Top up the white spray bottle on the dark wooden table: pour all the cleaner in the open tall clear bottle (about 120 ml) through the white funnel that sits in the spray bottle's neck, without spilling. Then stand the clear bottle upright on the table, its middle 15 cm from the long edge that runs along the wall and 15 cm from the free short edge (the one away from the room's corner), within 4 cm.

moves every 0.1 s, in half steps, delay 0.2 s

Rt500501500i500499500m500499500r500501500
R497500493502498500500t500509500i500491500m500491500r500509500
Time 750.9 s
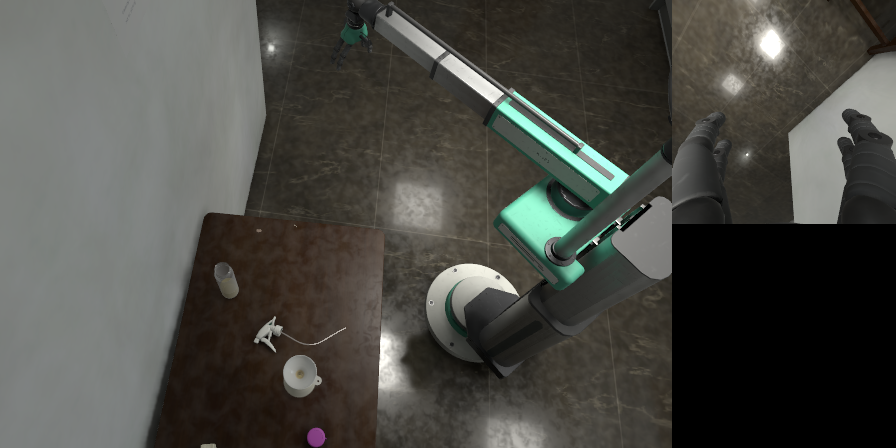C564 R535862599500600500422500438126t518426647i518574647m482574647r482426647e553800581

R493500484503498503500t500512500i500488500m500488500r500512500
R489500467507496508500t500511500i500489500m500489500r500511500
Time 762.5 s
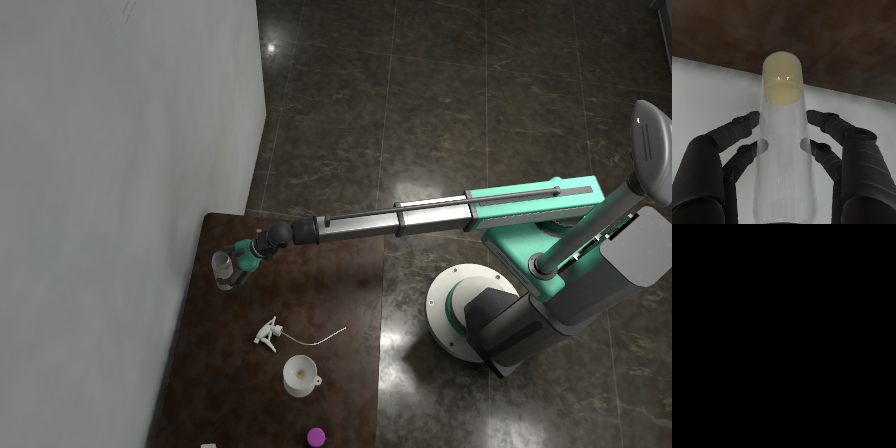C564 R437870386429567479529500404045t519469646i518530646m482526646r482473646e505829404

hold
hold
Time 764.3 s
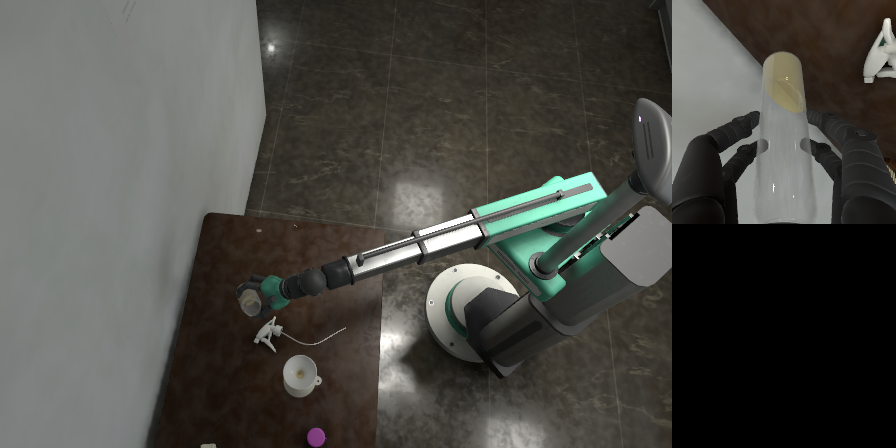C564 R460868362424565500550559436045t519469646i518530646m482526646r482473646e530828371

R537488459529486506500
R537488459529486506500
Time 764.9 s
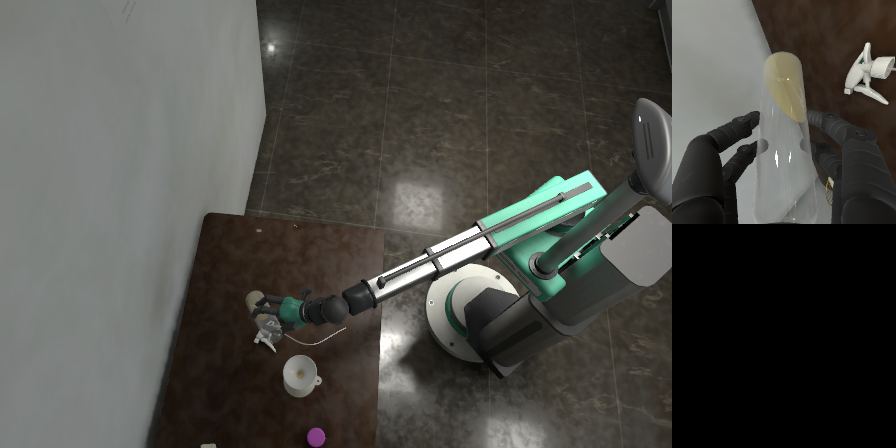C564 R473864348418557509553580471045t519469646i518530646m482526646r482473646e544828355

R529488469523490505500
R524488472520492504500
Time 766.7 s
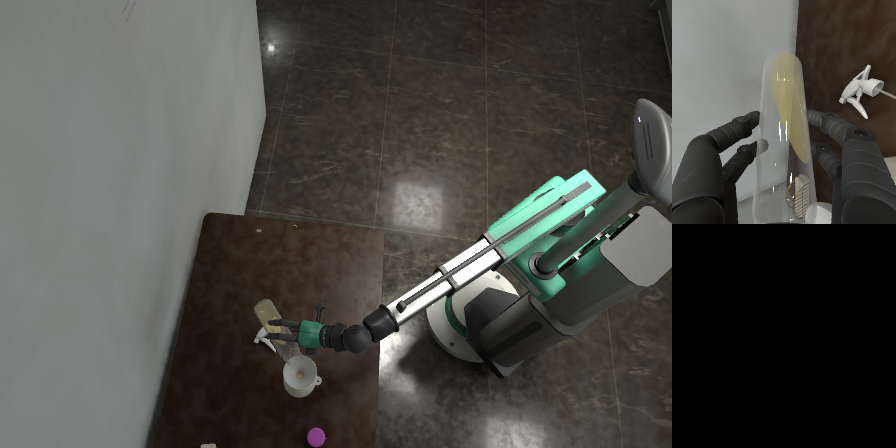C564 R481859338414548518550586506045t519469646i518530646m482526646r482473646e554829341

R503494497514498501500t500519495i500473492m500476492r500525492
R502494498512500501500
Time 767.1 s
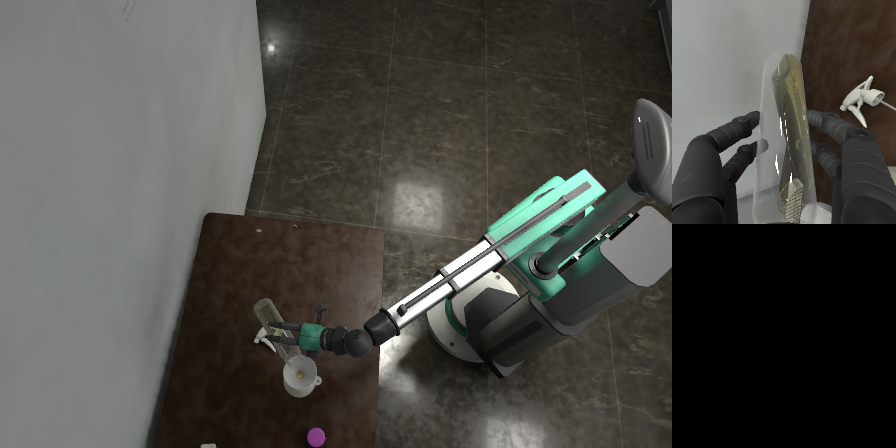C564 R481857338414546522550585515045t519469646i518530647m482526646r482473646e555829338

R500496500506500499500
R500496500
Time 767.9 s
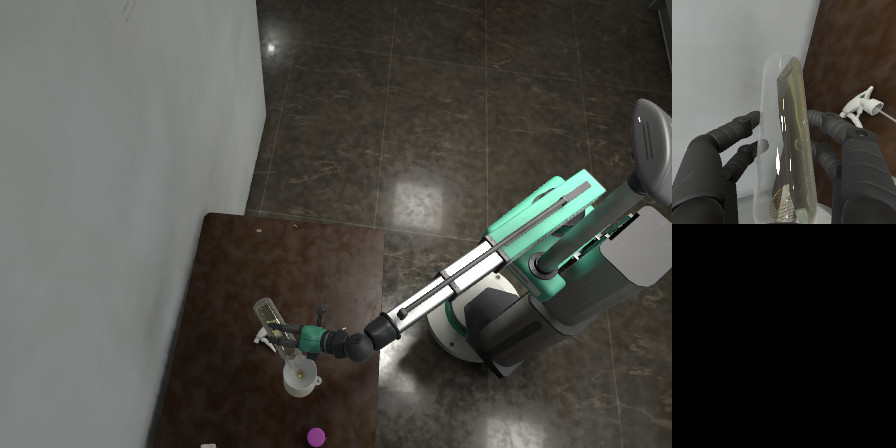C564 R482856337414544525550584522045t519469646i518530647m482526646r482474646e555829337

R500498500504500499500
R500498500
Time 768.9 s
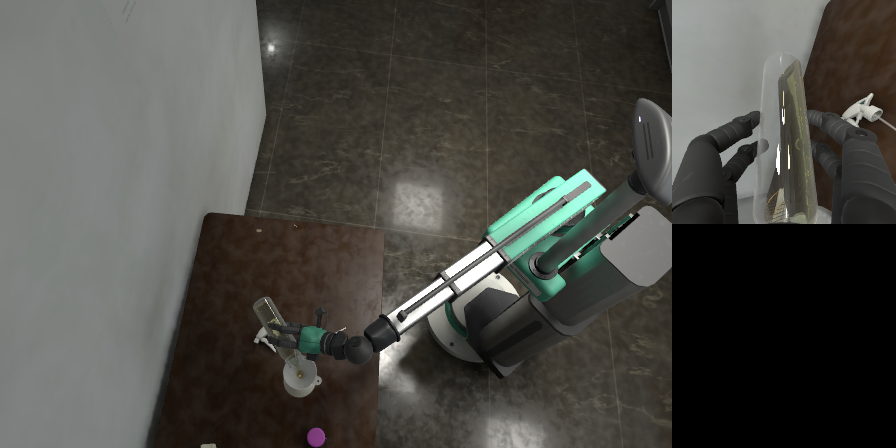C564 R481855338414543528550582528045t519469646i518530647m482526646r482474646e554829335

R500498500
R500498500504500501500
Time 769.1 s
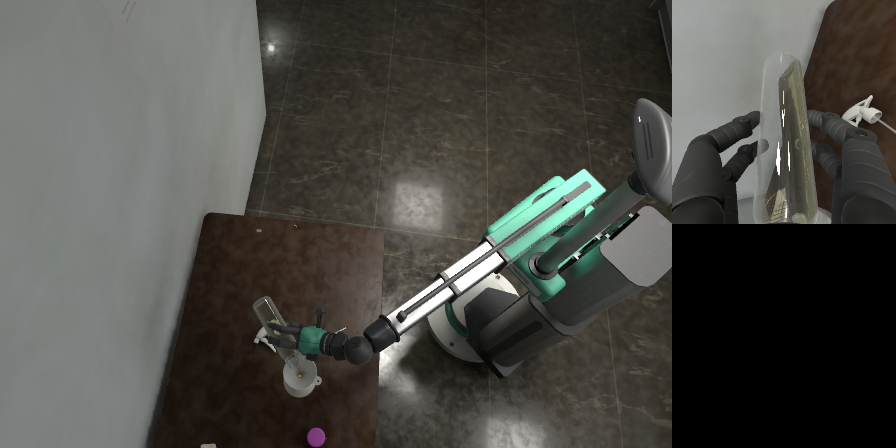C564 R481855338415543529551581529045t519469646i518530647m482526646r482474646e554828335

R500498500504500501500
R500500500504500501500
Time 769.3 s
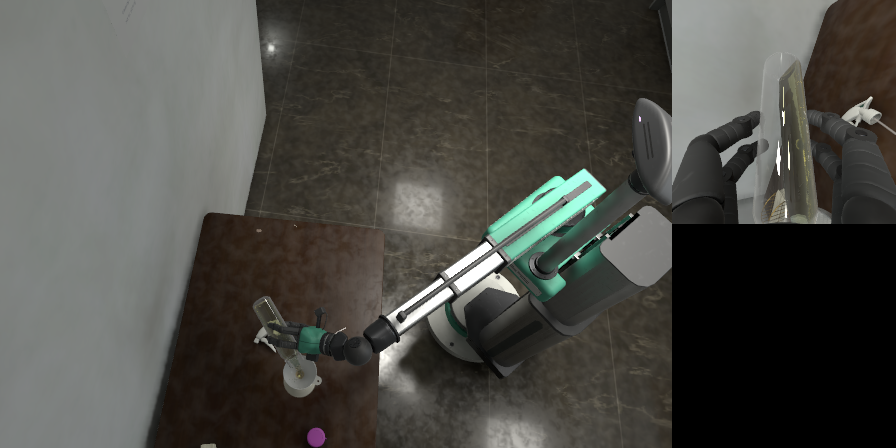C564 R481855338414543529551581530045t519469646i518530647m482526646r482474646e554828334

R500500502504500501500
R500498500504500499500
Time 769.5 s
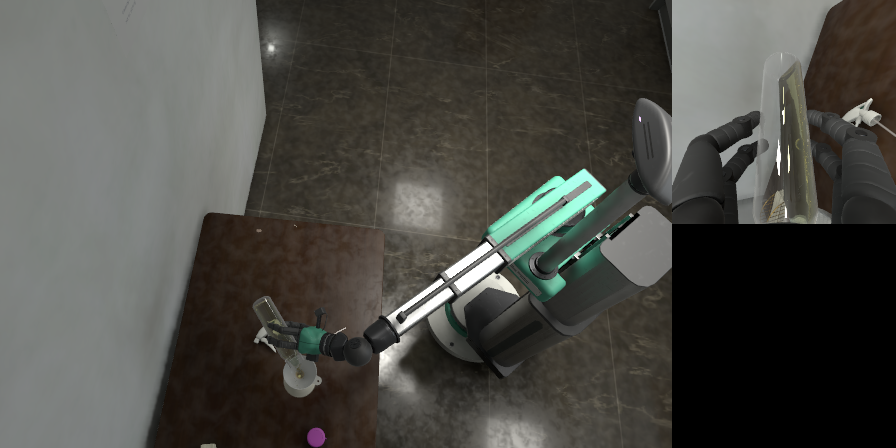C564 R481855338414542530551580531045t519469646i518530647m482526646r482474646e554829334

R500496500504500499500
hold
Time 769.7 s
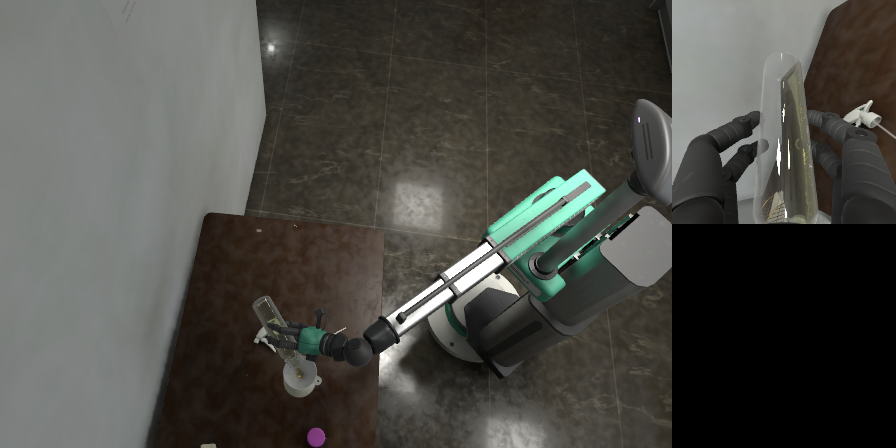C564 R481855338414542531551580532045t519469646i518530647m482526646r482474646e554829334

R500498500502500498500
R500498500504500499500
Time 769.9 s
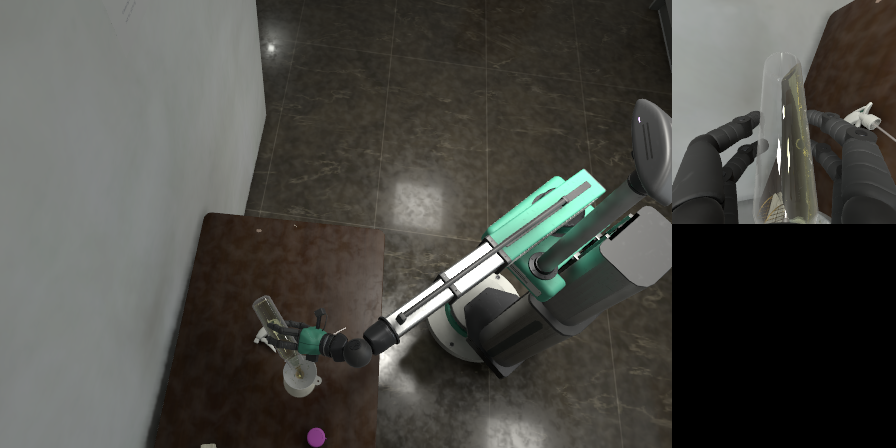C564 R481854338414541531551580533045t519469646i518530647m482526646r482474646e554829334

R500496500
R500498500502500498500
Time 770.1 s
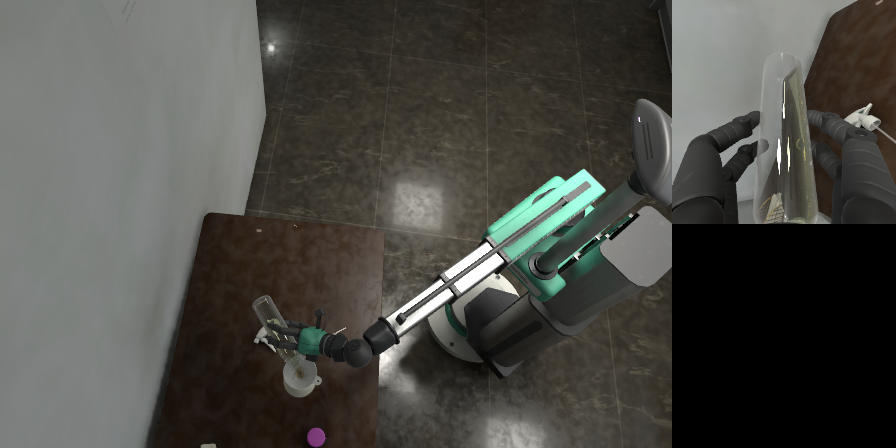C564 R481854338415541532551579535045t519469646i518530647m482526646r482474646e554829333

R500498500504500499500
hold
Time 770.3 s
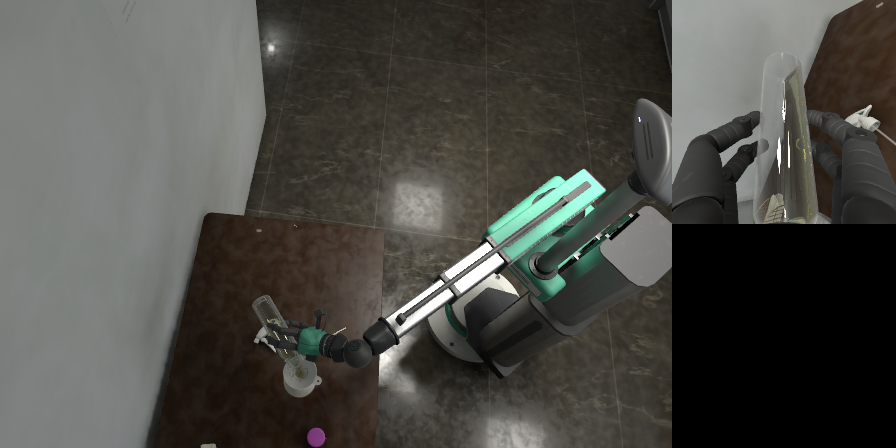C564 R481854338415541532551578535045t519469646i518530647m482526646r482474646e554828333

R502498500504500501500
R502498500504500501500
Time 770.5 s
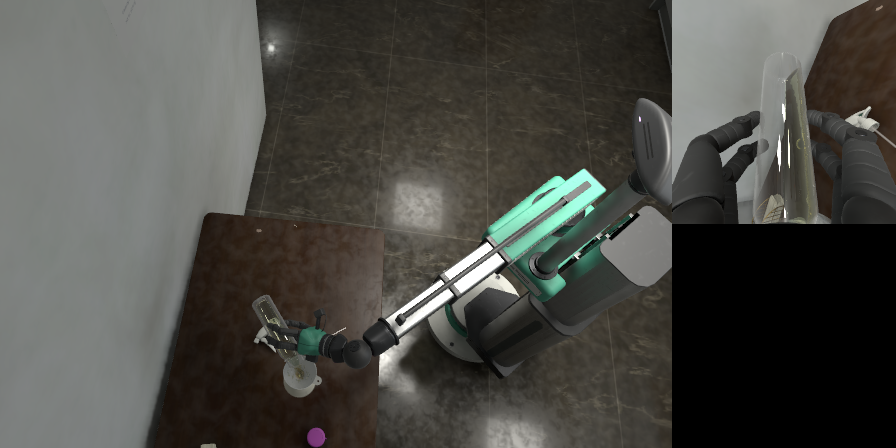C564 R481854338415541533551578536045t519469646i518530647m482526646r482474646e553829333

R500498498504500499500
R500500498504500499500
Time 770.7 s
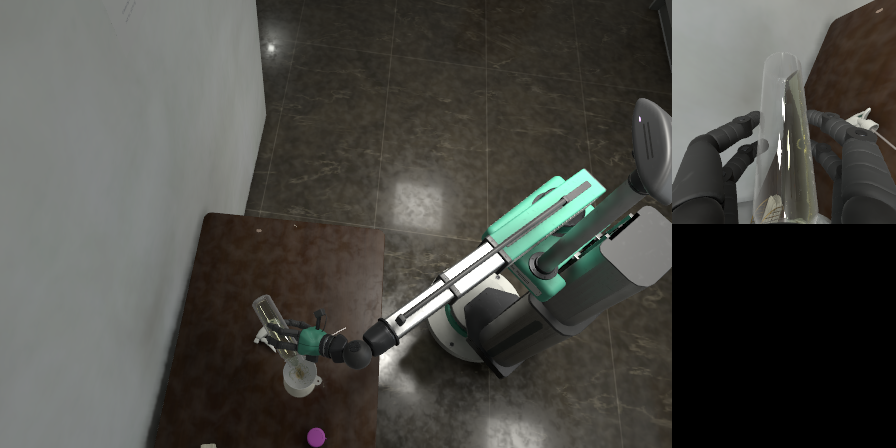C564 R481854338415541533551577538045t519469646i518530647m482526646r482474646e554829332

R500498498504500501500
R500498498504500501500
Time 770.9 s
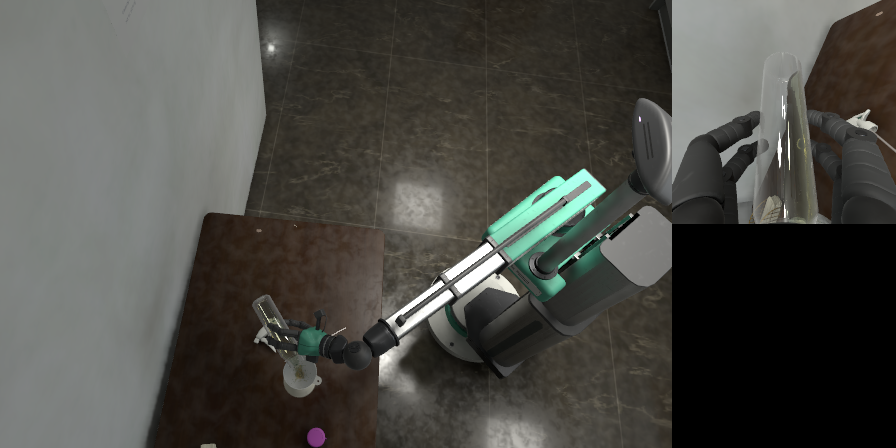C564 R481853338415541534552576539045t519469646i518530647m482526646r482474646e553829332

hold
R500500500504500499500
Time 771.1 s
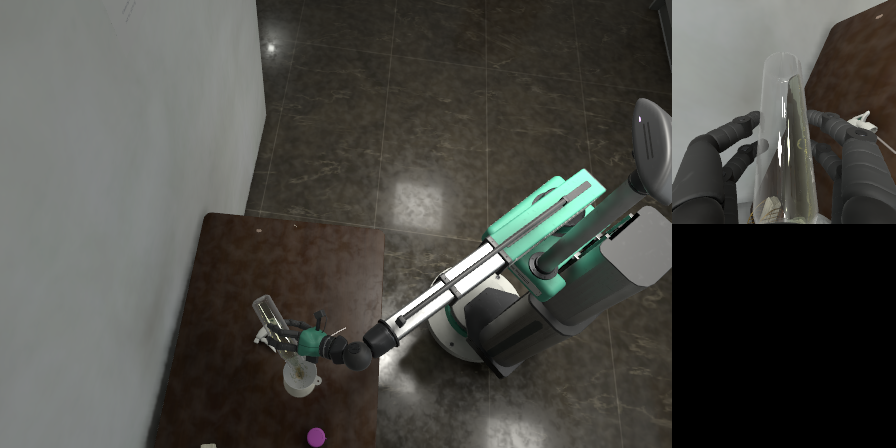C564 R481853338415540535552576540045t519469646i518530647m482526646r482474646e553829331

R500498500
R500498498504500501500
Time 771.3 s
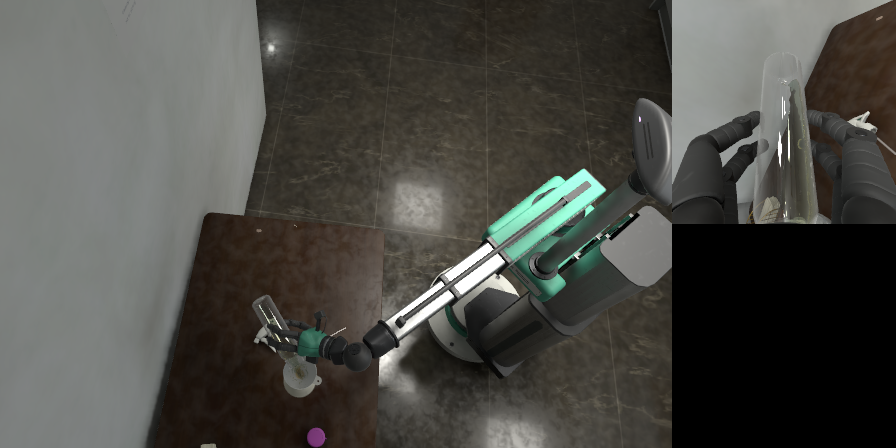C564 R481853338415540535552575541045t519469646i518530647m482526646r482474646e553829331

R500498498504502499500
R500498498504502499500
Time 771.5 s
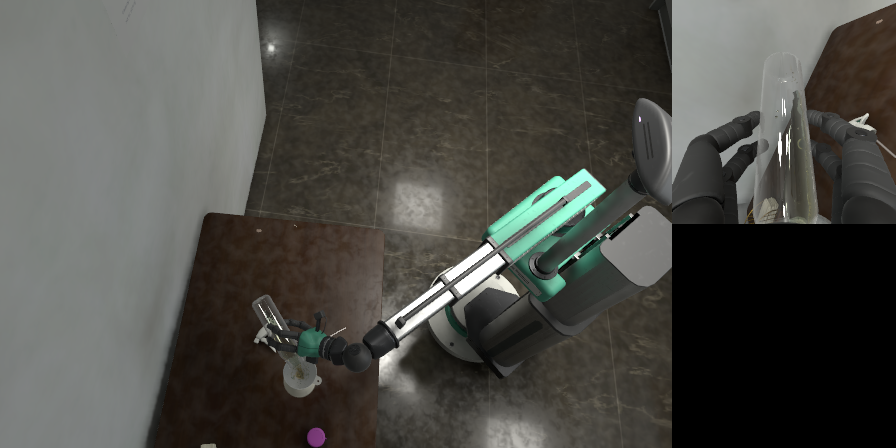C564 R481853337415539536552574542045t519469646i518530647m482526646r482474646e553829331

R500498498504500501500
R502496498506500501500
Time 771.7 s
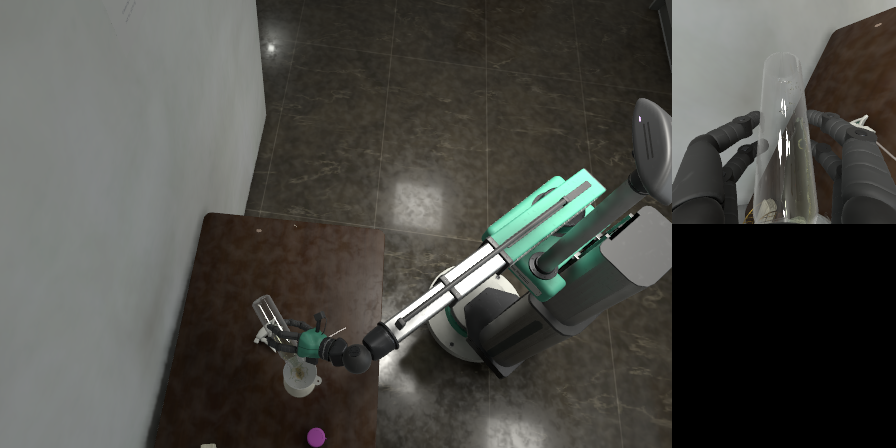C564 R481853337416539537553573543045t519469646i518530647m482526646r482474646e553829330

R502496498506500499500
R503496497506500499500
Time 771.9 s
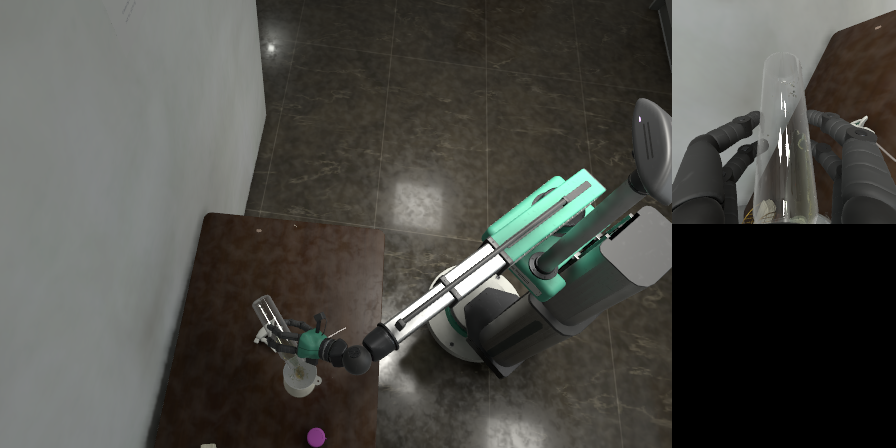C564 R482852337416538538553573544045t519469646i518530647m482526646r482474646e553829329

R503496497506500499500
R503496497506502499500
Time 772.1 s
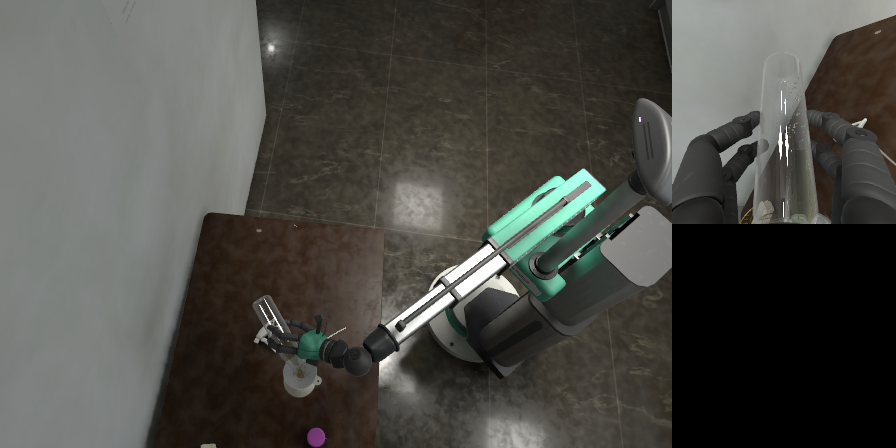C564 R482852337416538539553571546045t519469646i518530647m482526646r482474646e553829328

R501496496508502500500
R501494494508500500500
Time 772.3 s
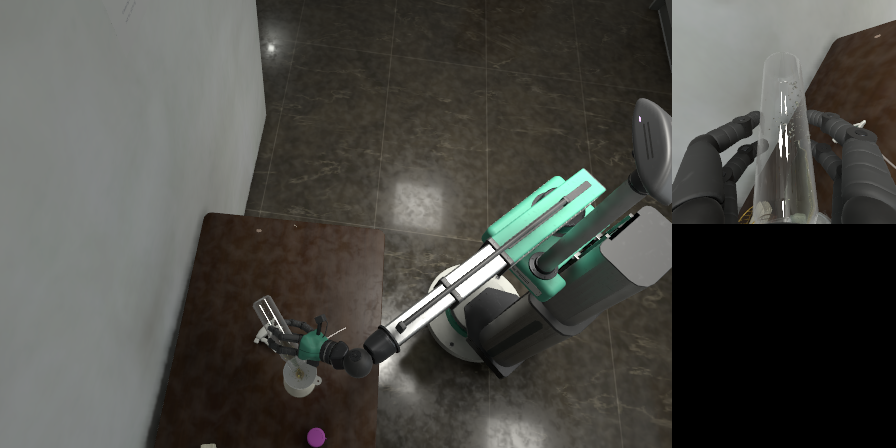C564 R482851336416537540553570547045t519469646i518530647m482526646r482474646e553829327

R503494495508500500500
R503494495511502498500
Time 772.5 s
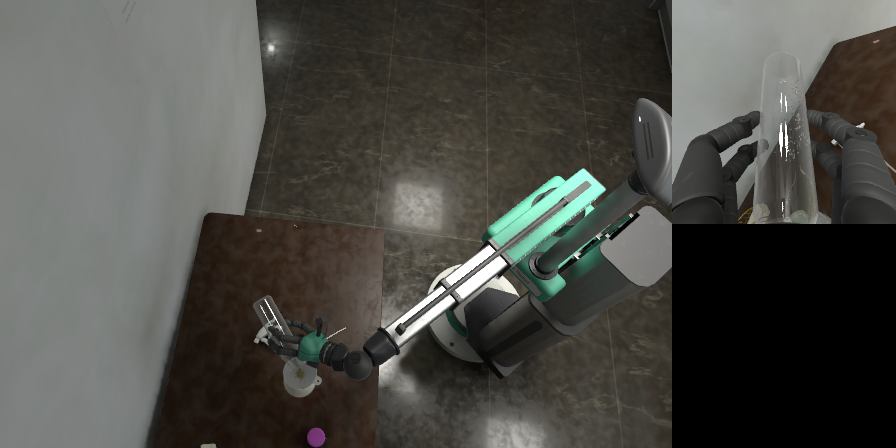C564 R482850336416535541554568550045t519469646i518530647m482526646r482474646e553829326

R503494495513502499500
R504492493513502499500
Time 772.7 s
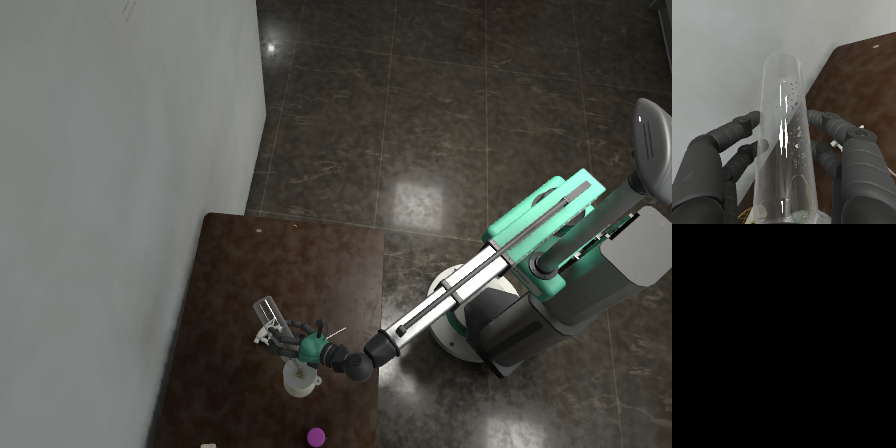C564 R483850335417535543554566552045t519469646i518530647m482526646r482474646e553829324

R504492493513502499500
R504494493513504497500
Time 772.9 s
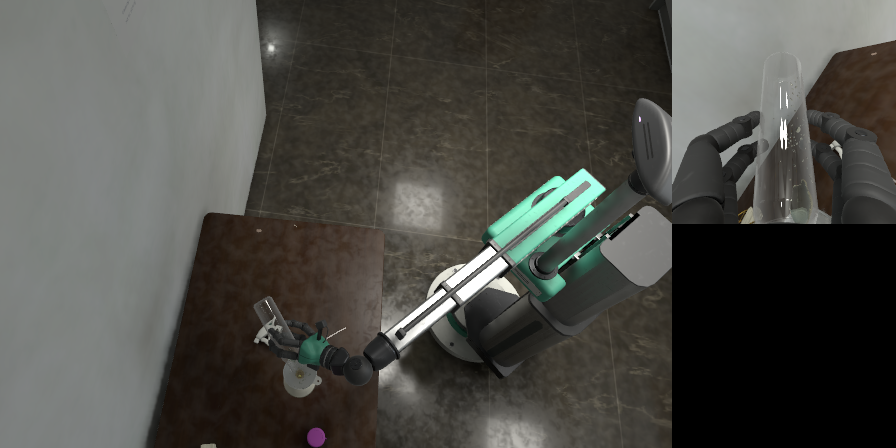C564 R483849335417533545555563555045t519469646i518530647m482526646r482474646e553829323

R503494495515504497500
R501494494513502497500
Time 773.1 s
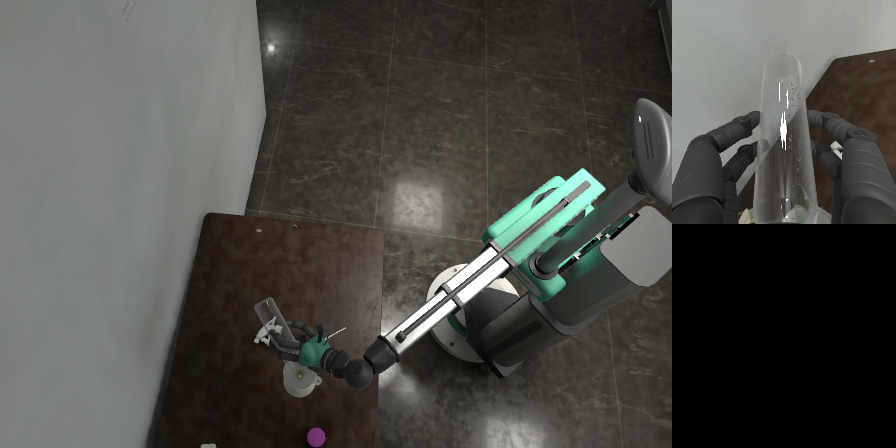C564 R483848334418532548557560557045t519469646i518530647m482526646r482474646e553829320

R501496496509502498500
R502496498504502499500
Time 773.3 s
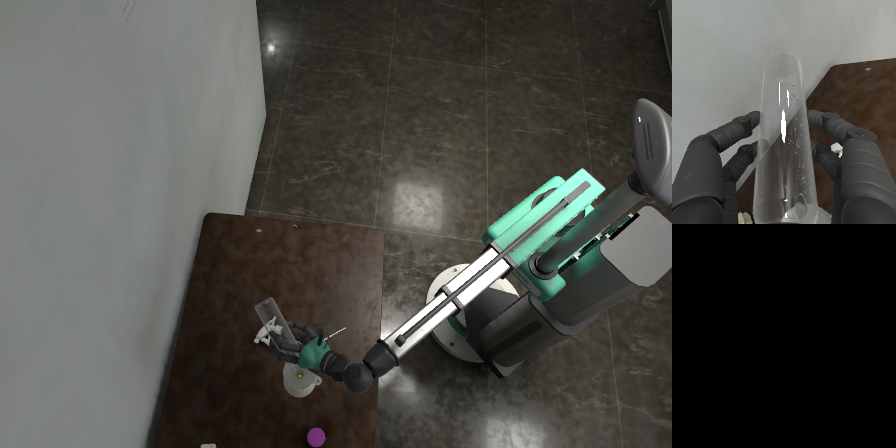C564 R484848333419530551558555560045t519469646i518530647m482526646r482474646e553829318

hold
hold
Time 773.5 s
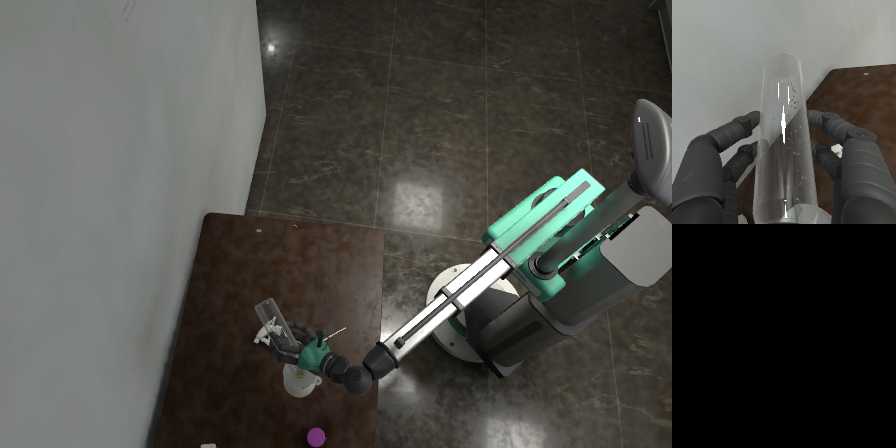C564 R484847333420530552559554560045t519469646i518530647m482526646r482474646e552829318

hold
hold
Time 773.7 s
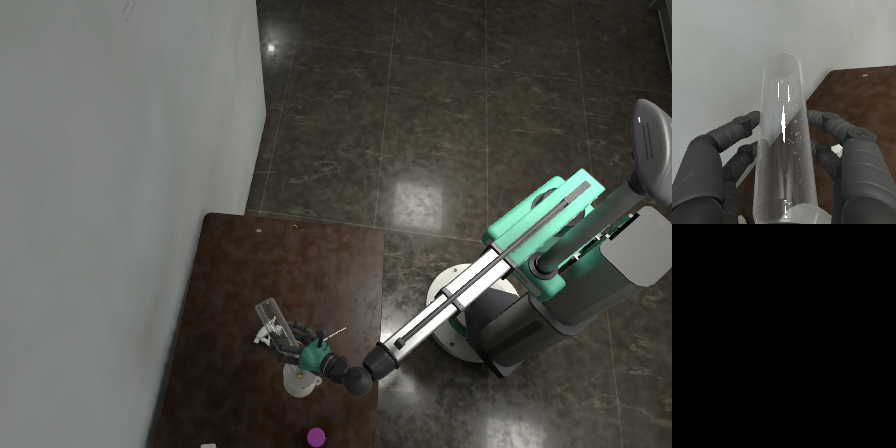C564 R484847333420529552559554560045t519469646i518530647m482526646r482474646e552829318

hold
hold
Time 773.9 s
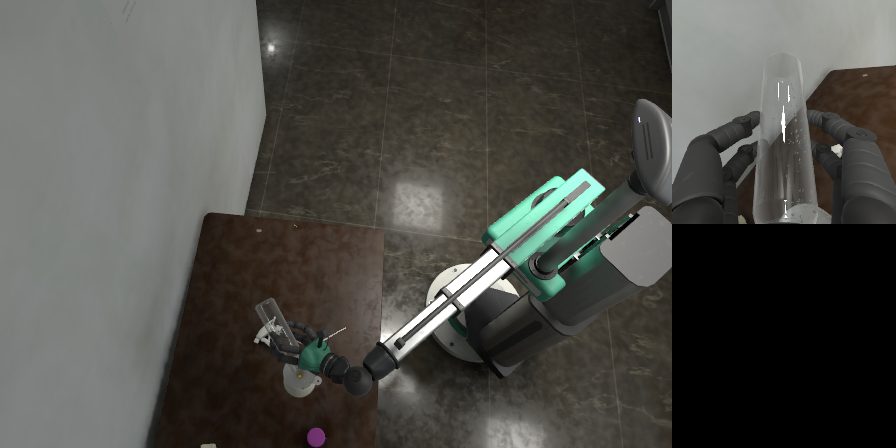C564 R484847333420529552559554560045t519469646i518530647m482526646r482474646e552829318

hold
hold
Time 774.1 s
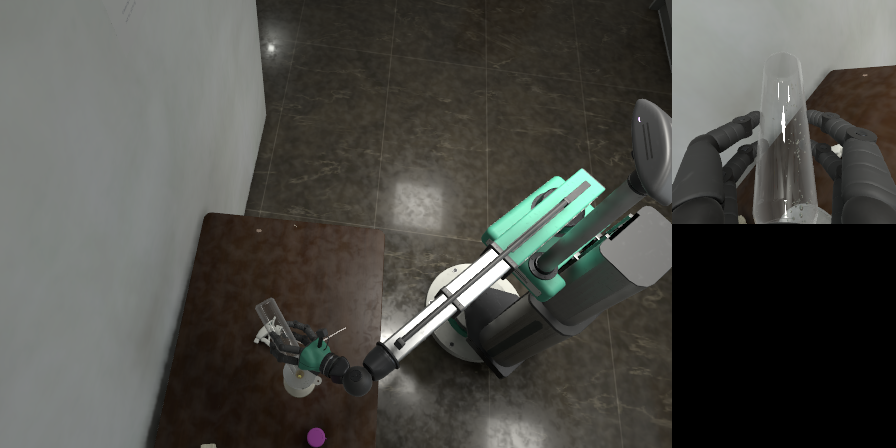C564 R484847333420530552559554560045t519469646i518530647m482526646r482474646e552829318

hold
hold
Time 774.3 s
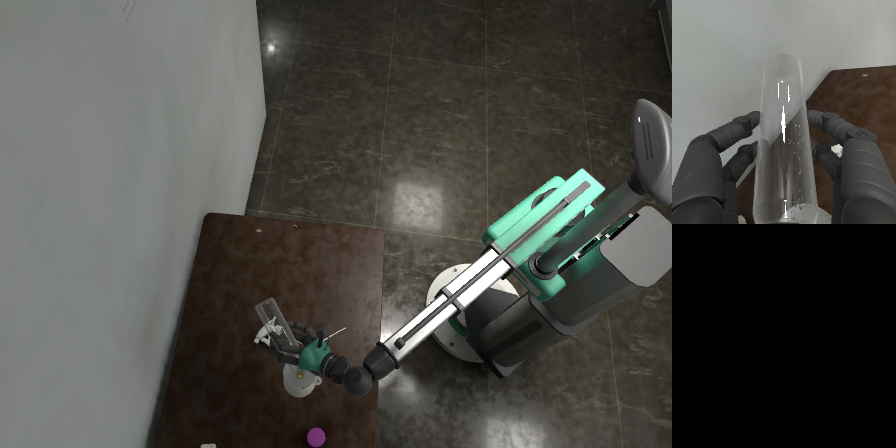C564 R484847333420530552559554560045t519469646i518530647m482526646r482474646e552829318

hold
hold
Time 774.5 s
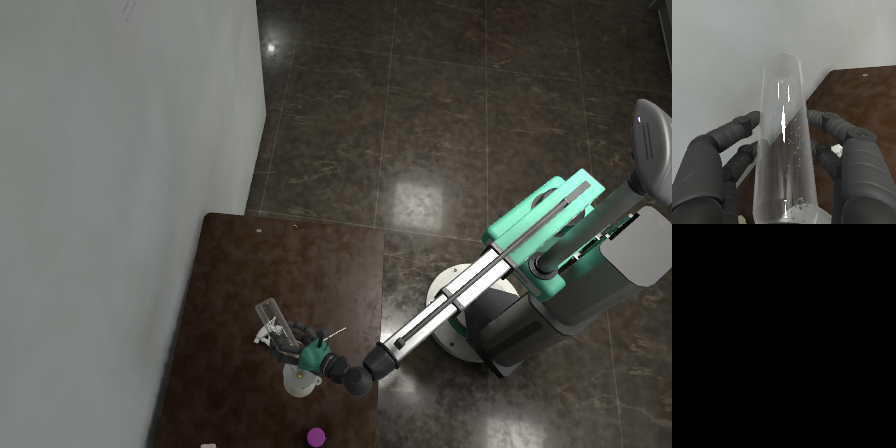C564 R484847333420530552559554560045t519469646i518530647m482526646r482474646e552829318

R500500502496500501500
R499502504491502502500
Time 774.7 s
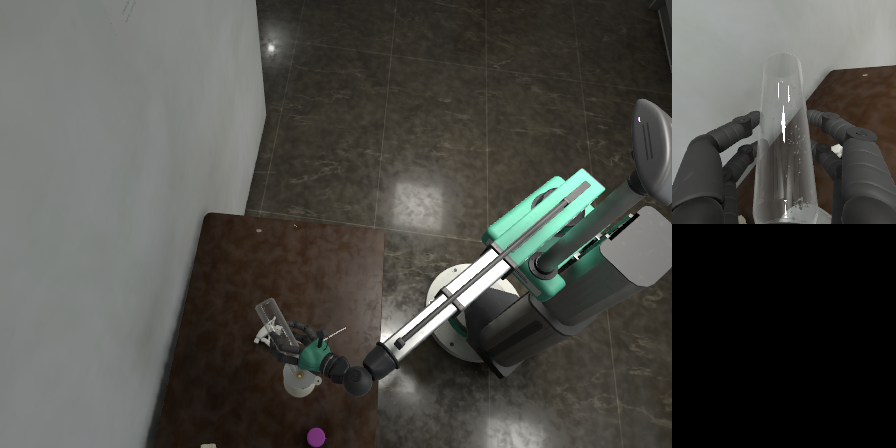C564 R484847333420530552559554560045t519469646i518530647m482526646r482474646e552829318

R501506506485502505500
R500508508478504508500
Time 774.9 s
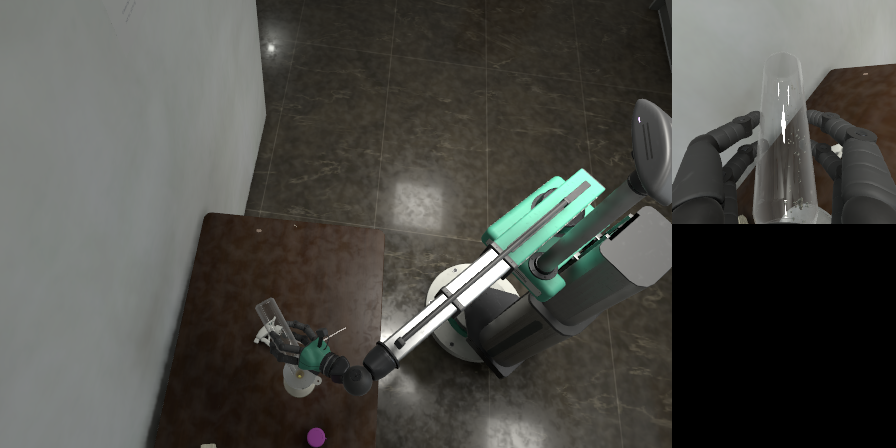C564 R484847334420530551558557558045t519469646i518530647m482526646r482474646e552829318

R501512513473506511500
R499514514469506512500
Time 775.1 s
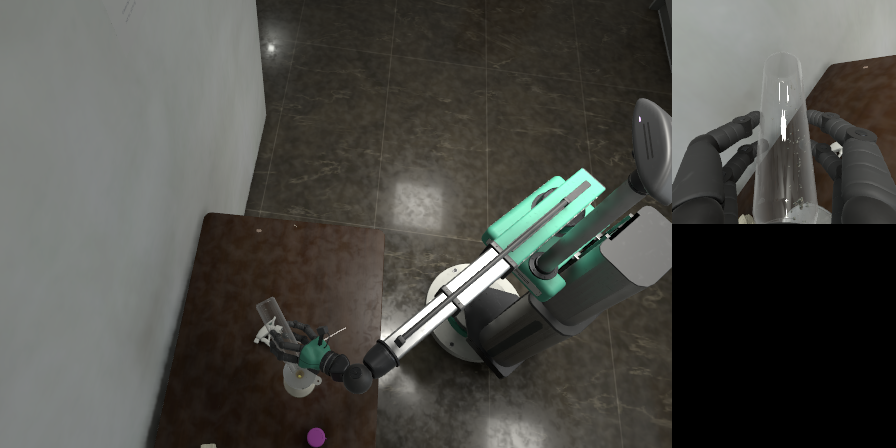C564 R484848334419532550557563552045t519469646i518530647m482526646r482474646e553829320

R498514518467506513500
R498514520465508511500
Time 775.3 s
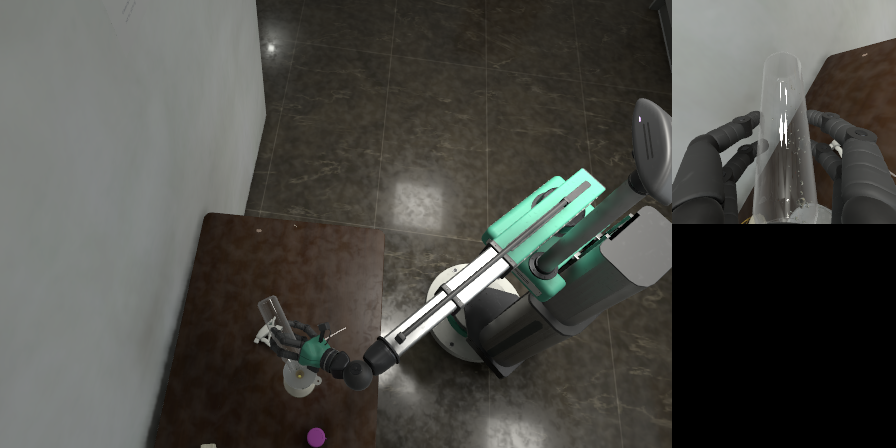C564 R484850336419534548556571543045t519469646i518530647m482526646r482474646e553829322

R497514524465508511500
R495514525465508511500
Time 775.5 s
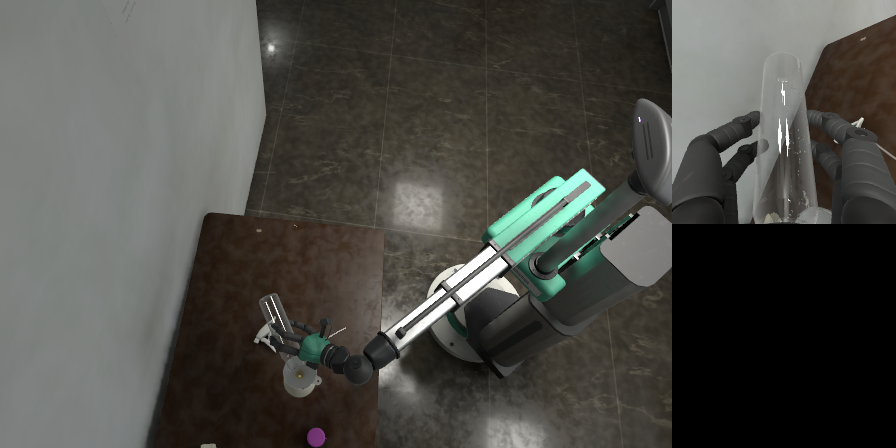C564 R484852338419537545553579532045t519469646i518530647m482526646r482474646e553829326

R491516531465508509500
R489516532466510507500
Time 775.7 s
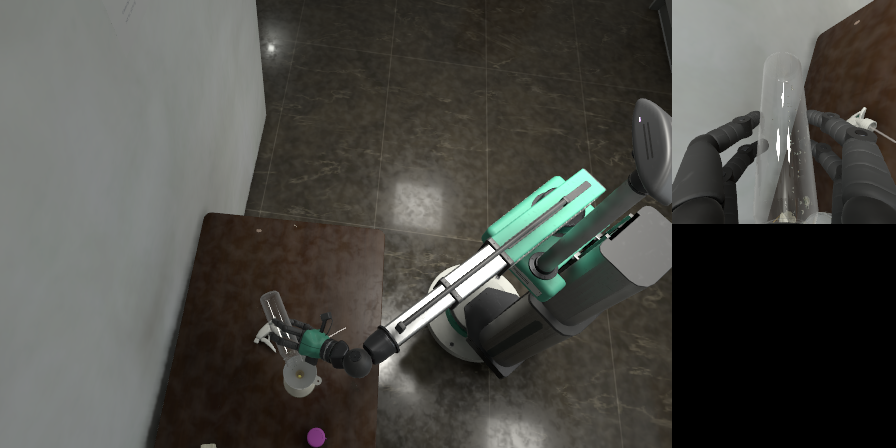C564 R483853341418539543550584519045t519469646i518530647m482526646r482474646e553829330

R488516536466510507500
R485516540464510507500
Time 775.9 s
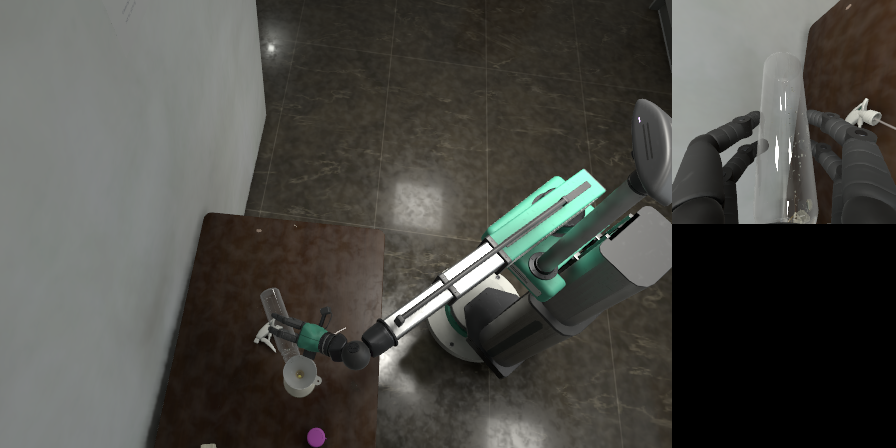C564 R482855344419542540548587506045t519469646i518530647m482526646r482474646e552829334

R482518547464510505500
R479518551465510503500
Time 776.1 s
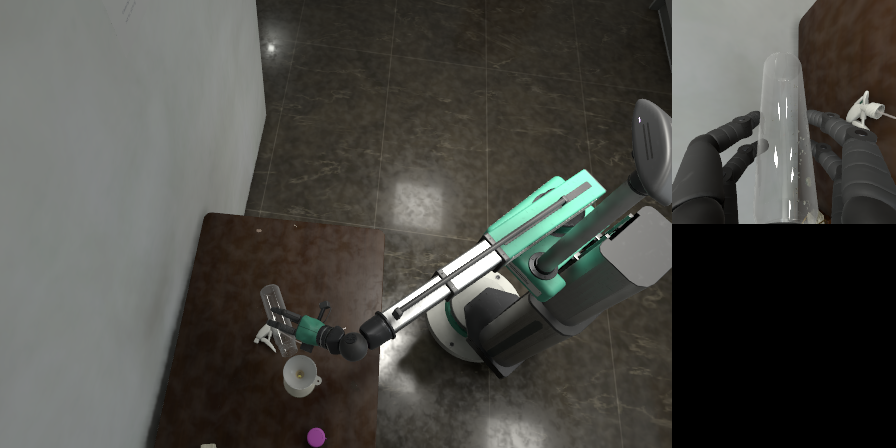C564 R480857349419545537546589492045t519469646i518530647m482526646r482474646e551829340

R477518552465510503500
R475518558465512501500
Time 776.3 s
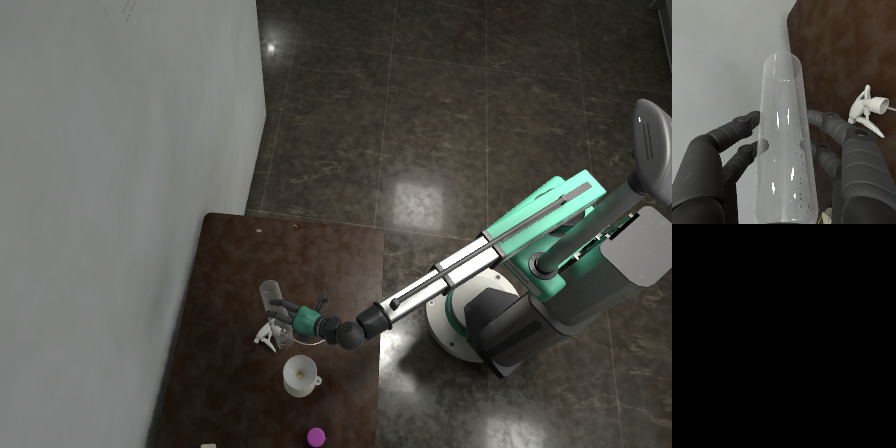C564 R478859354420549534544587478045t519469646i518530647m482526646r482474646e549829347

R473520562465512499500
R470520563465512501500
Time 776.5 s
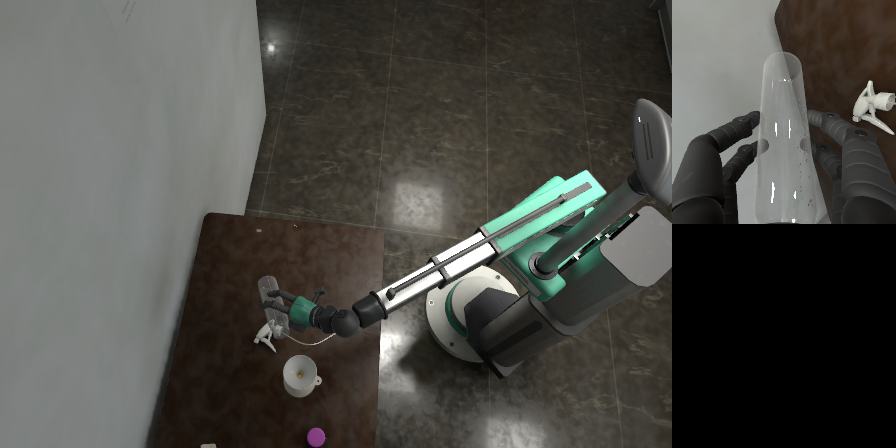C564 R475861360421553531542584465045t519469646i518530647m482526646r482474646e546829354

R469520567465512501500
R469520569465512499500
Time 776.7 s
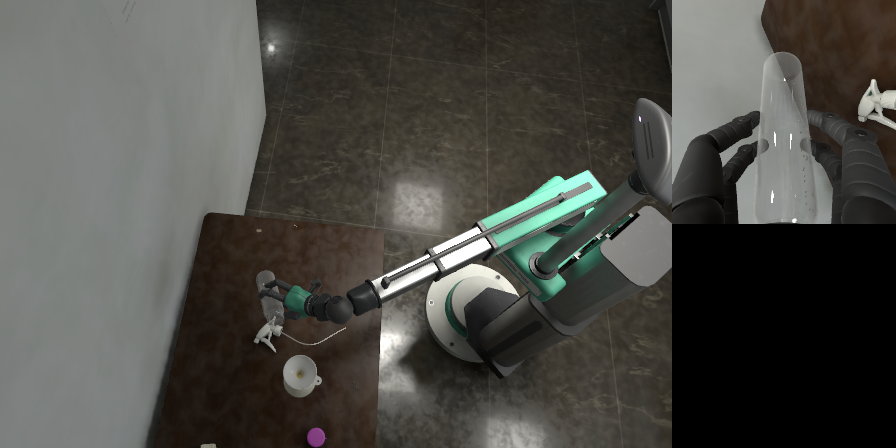C564 R472863367422557527540578452045t519469646i518530647m482526646r482474646e542828362

R467520571465510499500
R467516571465510499500
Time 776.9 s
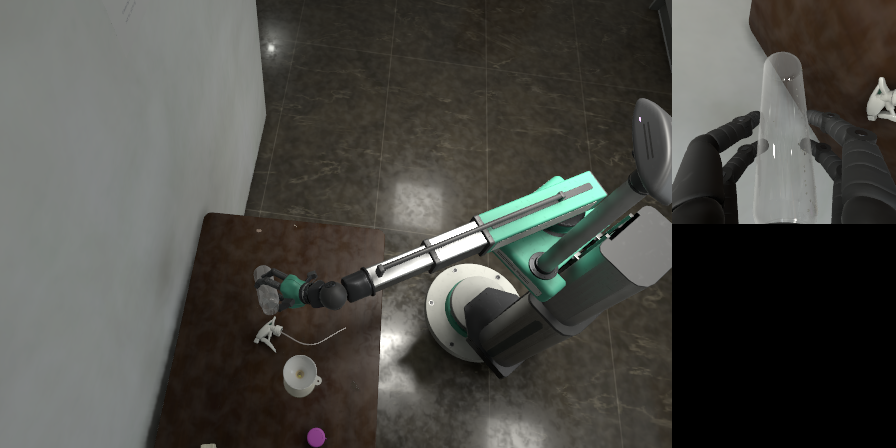C564 R469866375423560523538570440045t519469646i518530647m482526646r482474646e539828371

R466514573464512498500
R467512571464512498500
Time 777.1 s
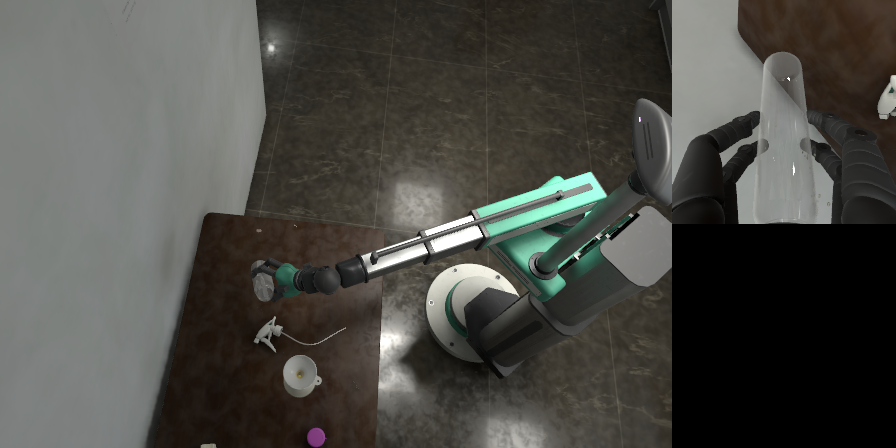C564 R465868383424563517535562430045t519469646i518530647m482526646r482474646e535829381

R467510571466512497500
R467508569466512497500
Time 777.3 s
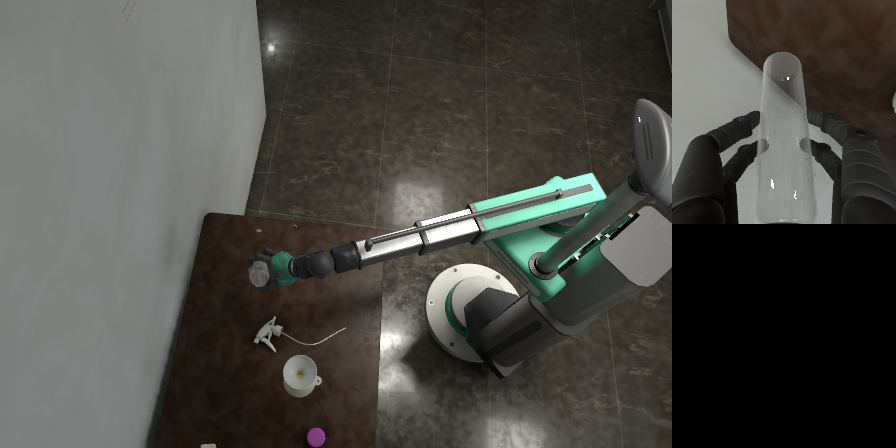C564 R461869391425565512532551420045t519469646i518530647m482526646r482474646e531829390

R469506567466512497500
R469504567465512499500
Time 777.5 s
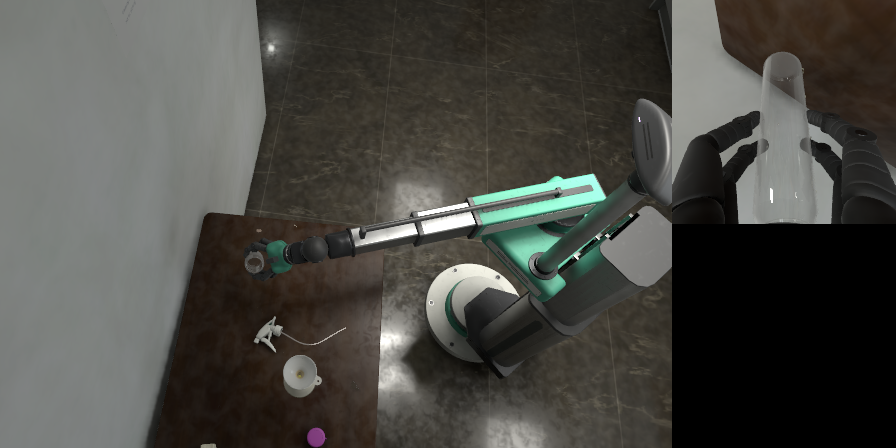C564 R458870398426567506529540413045t519469646i518530647m482526646r482474646e527829400

R470502565465512499500
R470502563468510497500
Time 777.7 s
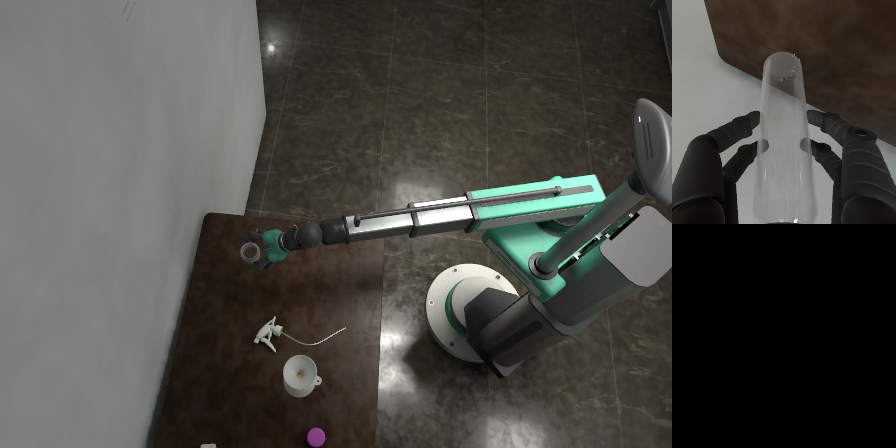C564 R454871405427568501525527407045t519469646i518530647m482526646r482474646e524829409

R474500556472510496500
R478500546476508497500
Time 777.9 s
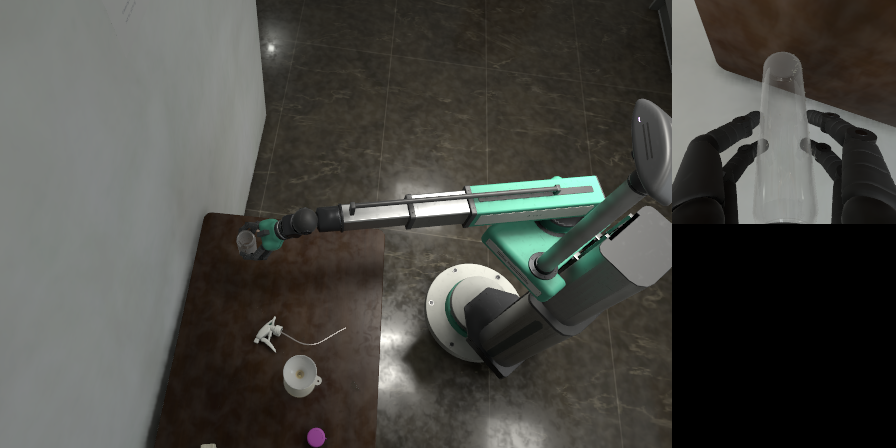C564 R451871412427568495521515403045t519469646i518530647m482526646r482474646e521829418

R483500533482506498500
R489500522488504498500
